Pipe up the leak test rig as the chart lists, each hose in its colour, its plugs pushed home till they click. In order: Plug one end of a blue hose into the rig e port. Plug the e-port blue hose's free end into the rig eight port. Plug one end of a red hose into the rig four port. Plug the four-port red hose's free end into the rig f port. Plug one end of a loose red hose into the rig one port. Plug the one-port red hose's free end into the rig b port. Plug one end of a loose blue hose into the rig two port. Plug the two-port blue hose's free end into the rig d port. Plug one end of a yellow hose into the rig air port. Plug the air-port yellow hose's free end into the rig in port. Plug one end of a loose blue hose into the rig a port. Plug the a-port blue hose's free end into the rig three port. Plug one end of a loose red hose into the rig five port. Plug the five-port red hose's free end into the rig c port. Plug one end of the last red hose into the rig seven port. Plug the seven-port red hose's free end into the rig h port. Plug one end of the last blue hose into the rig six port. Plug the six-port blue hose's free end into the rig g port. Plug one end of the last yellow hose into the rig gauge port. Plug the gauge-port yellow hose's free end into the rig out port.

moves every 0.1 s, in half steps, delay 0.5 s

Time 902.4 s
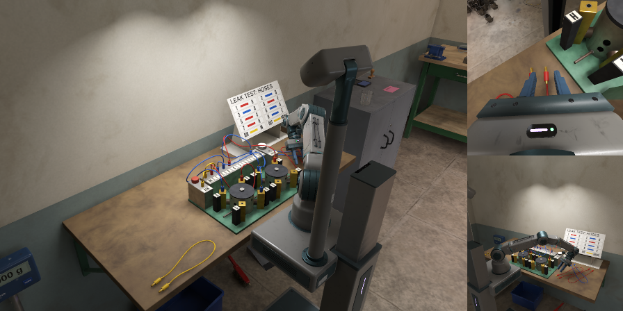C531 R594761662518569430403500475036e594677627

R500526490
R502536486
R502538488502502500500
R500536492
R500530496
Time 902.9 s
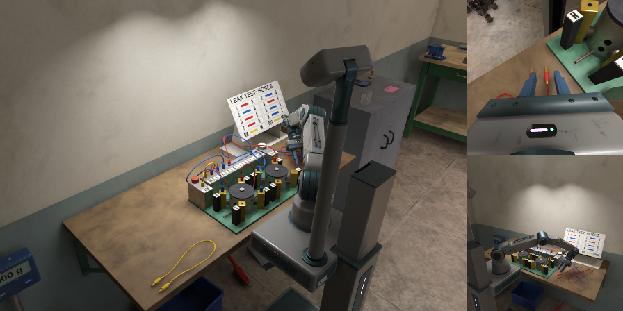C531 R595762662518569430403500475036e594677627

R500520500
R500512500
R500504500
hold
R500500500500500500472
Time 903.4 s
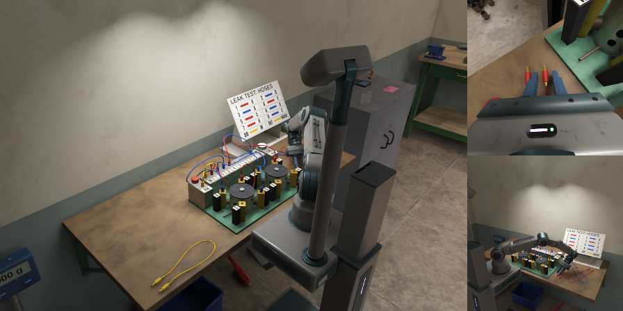C531 R595770659517571431403500476028e595678627

hold
hold
hold
hold
hold
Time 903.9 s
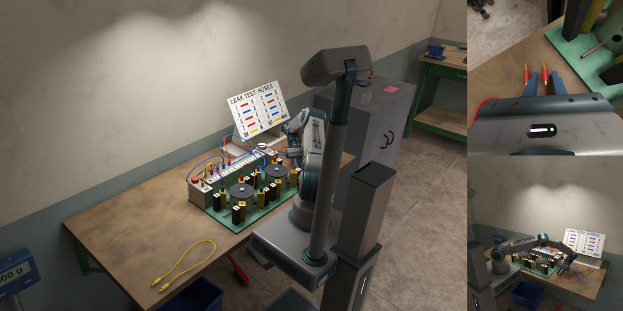C531 R595772659517571431403500476028e595680628

R500486502502498500500
R498470506504496502500
R494446522508490506500
R492430540514482510500
R486418566524470514500
R483416584530460516500
R479414594534452516500
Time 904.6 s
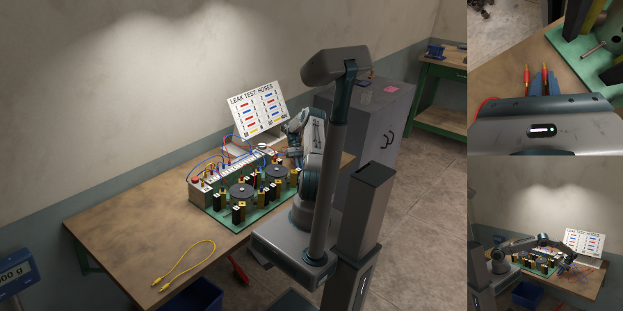C531 R595771660518571432403500475012e595680627

R479414596534450516500e492456482
R479412592534448514500
R481412586534448510500
R481412582534446506500
R481410576534446504500
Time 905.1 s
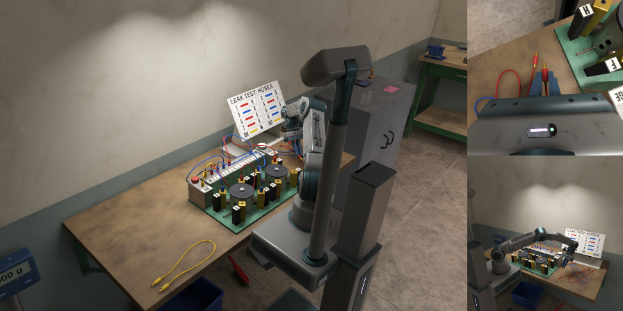C531 R592753674523584451412496453012e592668624

R480404570532446500500
R482398564530446496500
R484390556528448492500
R488382548526448488500
R492378542526450484500e506454464
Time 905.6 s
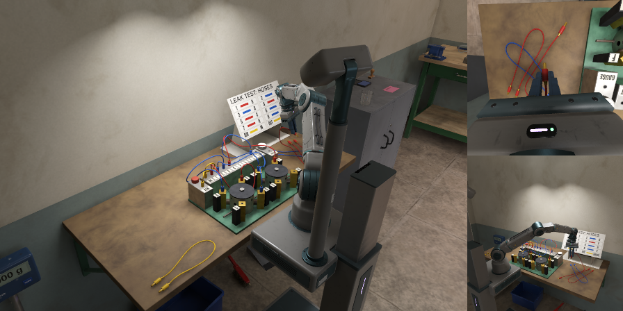C531 R587731696529595489442508419012e589657619

R492378538524452482500
R494390530522456482500
R494400522518462482500
R496414508512468482500
R498422502508474482500
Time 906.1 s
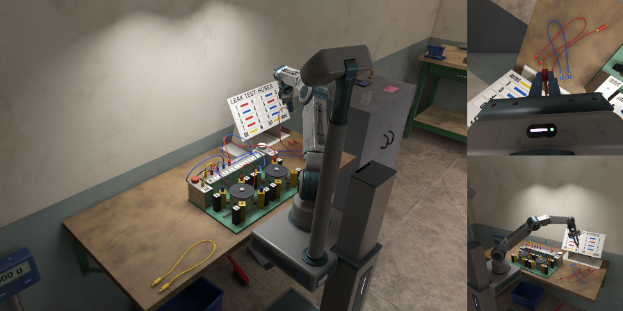C531 R583704711530592526485532407012e588645611

R500428500508476482500
R502428498508478484500
R502430496508478482500
R500430498508478482500
R498430500508478482500
